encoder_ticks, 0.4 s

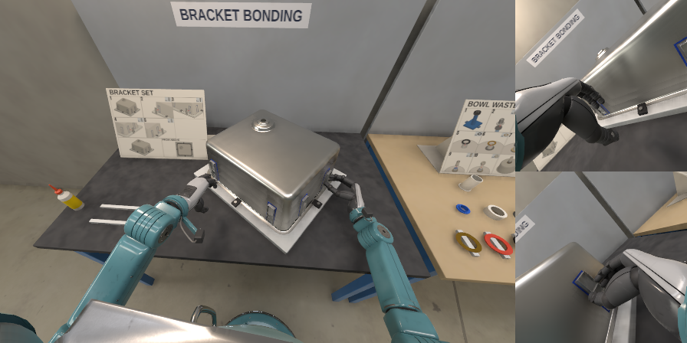R joints 17 7 -1 68 118 -24 -26, 599 -174 865, 52 85 -6, 85 -52 1, 21, tips 15 28 124, 21 64 125, 4 64 126. L joints -9 18 -7 134 2 -57 16, 434 220 903, 39 -4 -92, -92 7 -39, 61, tips 15 -9 125, 21 -85 126, 4 -85 126. Torso joints 334. Base. Head 10 48. Camera 137 13 1388, 66 12 -74, 17 -99 0
2238,2126,2031,2821,3389,1772,1749,21,15,28,124,21,64,125,4,64,126,1949,2257,1965,3571,2073,1403,2235,61,15,-9,125,21,-85,126,4,-85,126,334,0,0,2048,2161,2594

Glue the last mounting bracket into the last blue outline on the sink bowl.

2245,2114,2036,2810,3390,1772,1738,6,16,41,121,20,55,122,5,60,124,1949,2257,1965,3570,2074,1403,2235,61,15,-9,125,21,-85,126,4,-85,126,334,0,0,2048,2160,2594
